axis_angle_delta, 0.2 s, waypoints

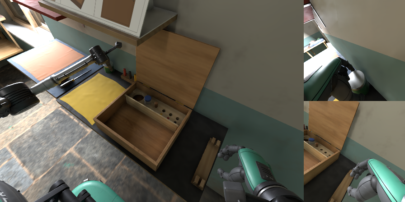R 472 -334 154, 9 28 -96, 97 17 15, 26, tips 15 26 124, 24 67 126, 7 67 125, -10 40 66, -21 39 59. L 681 359 46, 31 7 -95, -32 -93 -18, 45, tips 16 -6 124, 15 -87 125, 7 -44 74, -10 -41 66, -22 -39 60. Base. Camera 262 -227 566, 52 34 -78, 57 -82 3

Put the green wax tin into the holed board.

right position: 0.1 0.0 0.0; rotation: -0.22 0.34 -0.91 0.5; gripper: 2.7; thumb: 0.0 0.0 0.0; index: 0.1 0.0 0.0; middle: 0.0 0.0 0.0; ring: 0.0 0.0 0.0; little: 0.0 0.0 -0.1
left position: 0.0 0.0 0.0; rotation: -0.09 0.62 -0.78 0.7; gripper: 3.4; thumb: 0.0 -0.6 0.0; index: 0.0 0.9 0.0; middle: 0.0 0.0 -0.1; ring: 0.0 0.0 0.0; little: 0.1 -0.1 -0.1
base: 0.0 0.0 -0.1
